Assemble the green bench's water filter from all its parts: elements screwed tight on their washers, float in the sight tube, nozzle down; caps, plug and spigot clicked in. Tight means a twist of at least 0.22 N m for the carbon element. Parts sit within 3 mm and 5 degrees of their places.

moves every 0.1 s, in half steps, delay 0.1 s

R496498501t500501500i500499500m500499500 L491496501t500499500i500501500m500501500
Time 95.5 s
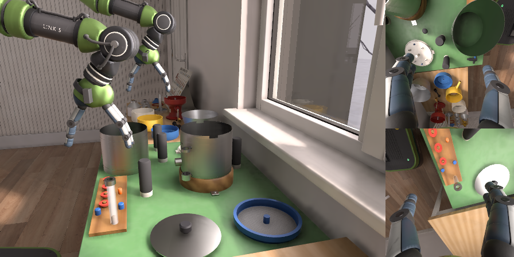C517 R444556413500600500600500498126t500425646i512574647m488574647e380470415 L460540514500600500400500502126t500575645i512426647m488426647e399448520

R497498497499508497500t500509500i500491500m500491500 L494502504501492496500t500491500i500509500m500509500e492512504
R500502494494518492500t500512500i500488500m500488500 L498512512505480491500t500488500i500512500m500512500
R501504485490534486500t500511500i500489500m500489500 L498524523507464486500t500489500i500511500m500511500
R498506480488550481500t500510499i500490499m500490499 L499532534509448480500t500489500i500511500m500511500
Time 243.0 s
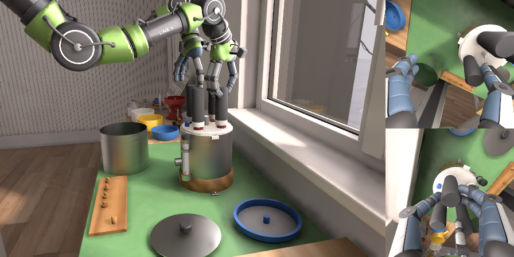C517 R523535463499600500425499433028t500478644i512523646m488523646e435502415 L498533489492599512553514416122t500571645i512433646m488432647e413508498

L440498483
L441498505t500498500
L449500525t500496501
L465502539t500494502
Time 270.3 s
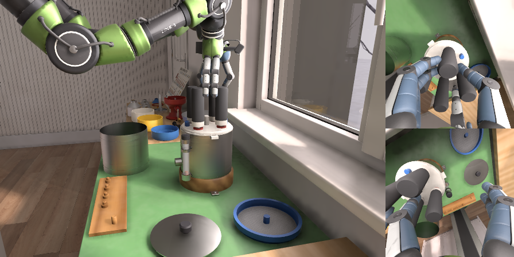C517 R515533449498599486486486402118t500432646i512568647m488568647e437502411 L520537481499600500588500453028t500521645i512476646m488476646e421502494

R555496494
R554496474
R540496457t500503501
R523498447t500505502
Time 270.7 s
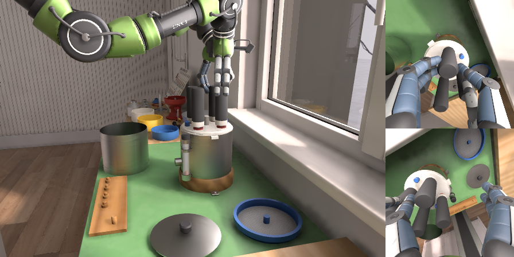C517 R523533451498599486486486402126t500424643i512568647m488568647e443496412 L520537481499600500588500453028t500521645i512476646m488476646e420502494

R502498446t500507502
R479498450t500509503
R459498467t500509503
R444500485t500508502
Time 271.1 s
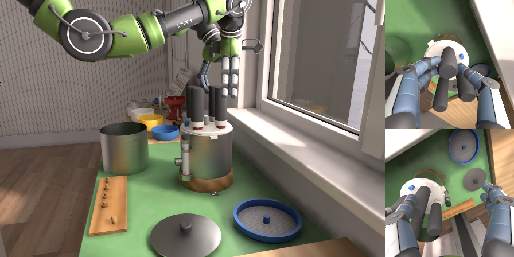C517 R525532442499599486484486402122t500429645i512568647m488568647e442498408 L520537480499600500588501453028t500521644i512476646m488475646e420502494

R438500508t500505501
R440500528
R456498542t500497500
R473498552t500494499
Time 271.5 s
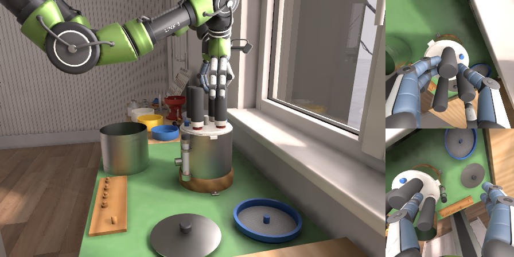C517 R517533441499599486484486402112t500439647i512568647m488568647e437503407 L520537480499600500588501453028t500521644i512476646m488475646e420502494

R496498554t500491498
R519498549t500490497
R539498535t500490497
R554496517t500491497
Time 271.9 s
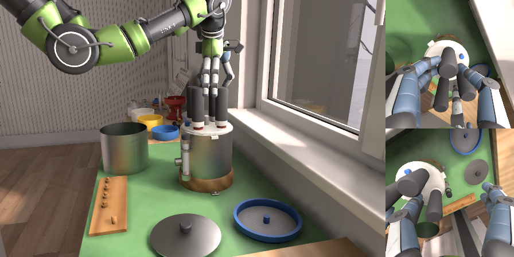C517 R515533449498599486486486402115t500435647i512568647m488568647e436502411 L520537481499600500588501453028t500521644i512476646m488476646e421502494

R559496495t500494498
R555496475t500498499
R540498459t500502501
R522498448t500504502
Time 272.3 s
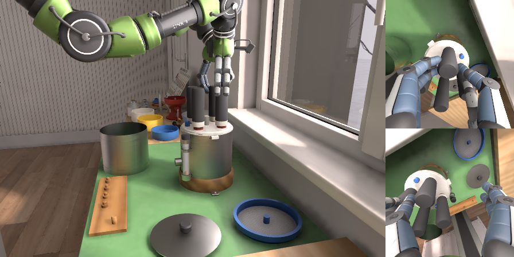C517 R523533451498599486486486402126t500424643i512568647m488568647e443496412 L520537481499600500588501453028t500521644i512476646m488476646e420502494

R500498447t500507503
R479498450t500509503
R459498465t500510503
R444498485t500509503
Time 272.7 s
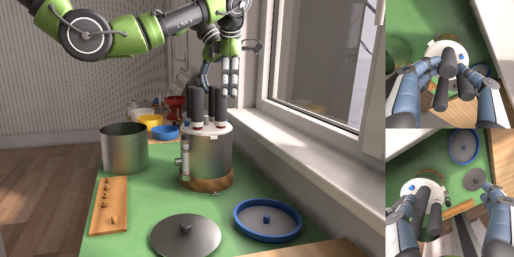C517 R526532443499599486485486402125t500426644i512568647m488568647e443497409 L520537480499600500588501453028t500521644i512476646m488475646e420502494

R436500507
R440502528
R456500542t500497499
R475498553t500495498
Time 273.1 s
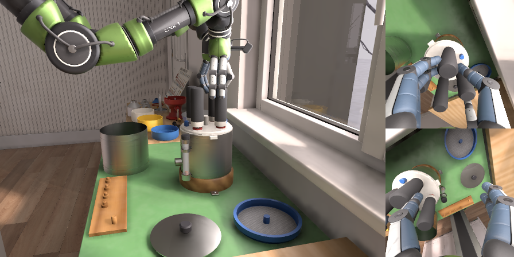C517 R517532441499599486484486402113t500438648i512568647m488568647e437503407 L520537480499600500588501453028t500521644i512476646m488476646e420502494

R495498556t500492497
R518498551t500490497
R538498537t500489497
R554496517t500490497
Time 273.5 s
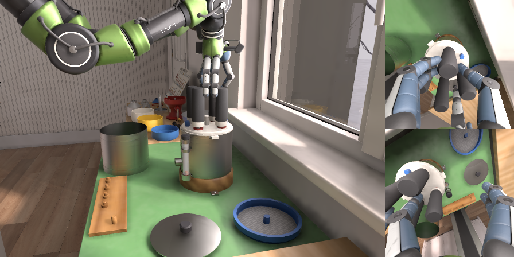C517 R515533450498599486486486402117t500434646i512568647m488568647e438501411 L520537481499600500588501453028t500521644i512476646m488476646e421502494

R557496495t500494498
R554496474
R540498459t500502501
R522498448t500504502
